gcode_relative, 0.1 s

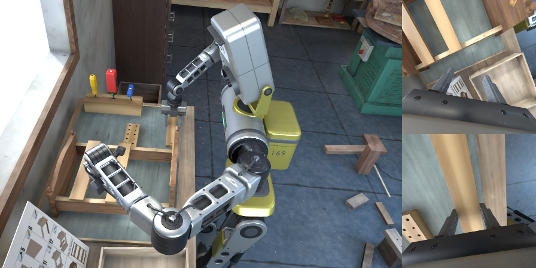R 270 -395 64, 0 2 -100, -100 1 0, 50. L 449 180 253, -8 -17 -98, -78 62 -5, 66. Base. Camera 285 884 1166, -9 -74 -67, -99 2 11

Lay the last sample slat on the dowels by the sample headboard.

T1 G91 G1 X15.5 Y12.3 Z15.1 A2.8 B0.5 C-0.2 S39.5
T2 G91 G1 X6.0 Y-22.9 Z5.5 A-6.3 B2.2 C3.9 S66.4
